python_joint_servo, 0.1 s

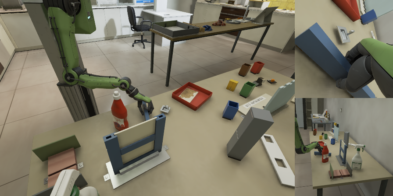R joints -4 16 93 -46 -12, 483 -311 906, 12 -39 -91, 98 20 4, 17, tips 14 30 125, 24 61 126, 6 62 125, -10 40 60. Torso joints 905. Base. Camera 527 -920 1517, -4 78 -63, 100 7 1
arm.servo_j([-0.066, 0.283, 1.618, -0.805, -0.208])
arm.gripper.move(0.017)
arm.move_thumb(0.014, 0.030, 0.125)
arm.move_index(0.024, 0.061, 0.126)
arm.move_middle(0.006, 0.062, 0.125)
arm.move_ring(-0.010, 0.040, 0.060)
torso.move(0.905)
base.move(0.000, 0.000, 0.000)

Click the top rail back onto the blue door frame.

arm.servo_j([-0.068, 0.288, 1.645, -0.831, -0.200])
arm.gripper.move(0.002)
arm.move_thumb(0.016, 0.043, 0.121)
arm.move_index(0.022, 0.052, 0.123)
arm.move_middle(0.006, 0.058, 0.123)
arm.move_ring(-0.010, 0.041, 0.058)
